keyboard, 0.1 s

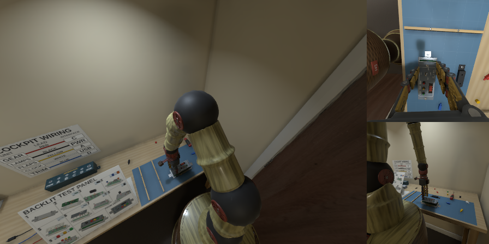R -64 850 379, 0 100 0, -57 0 82, 50. Base. Camera 1774, 0 71 71, 100 0 0

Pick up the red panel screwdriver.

> d4 r7 w11 q4
